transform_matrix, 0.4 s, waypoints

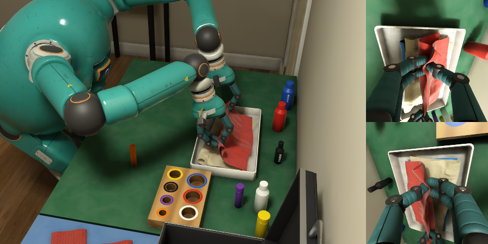R 588 -259 76, 31 -1 -95, -95 0 -31, 0, tips 0 -5 144, 12 8 144, -12 9 144. L 591 -94 71, 30 -1 -95, 95 0 30, 0, tips 0 6 144, 12 -6 143, -12 -6 143. Base. Camera 677 -1164 847, -16 77 -62, 98 21 0
right matrix: -0.006 -0.951 0.310 0.588 -1.000 0.003 -0.009 -0.259 0.008 -0.310 -0.951 0.076; gripper: 0.000; thumb: 0.000 -0.005 0.144; index: 0.012 0.008 0.144; middle: -0.012 0.009 0.144
left matrix: 0.004 0.954 0.299 0.591 1.000 -0.001 -0.010 -0.094 -0.009 0.299 -0.954 0.071; gripper: 0.000; thumb: 0.000 0.006 0.144; index: 0.012 -0.006 0.143; middle: -0.012 -0.006 0.143
base: 0.000 0.000 0.000

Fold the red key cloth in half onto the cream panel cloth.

right matrix: -0.004 -0.973 0.229 0.576 -1.000 0.002 -0.011 -0.260 0.010 -0.229 -0.973 0.061; thumb: 0.000 0.010 0.135; index: 0.012 -0.003 0.139; middle: -0.012 -0.003 0.139
left matrix: 0.004 0.976 0.216 0.580 1.000 -0.003 -0.004 -0.094 -0.003 0.216 -0.976 0.056; thumb: 0.000 -0.002 0.140; index: 0.012 0.002 0.139; middle: -0.012 0.002 0.139
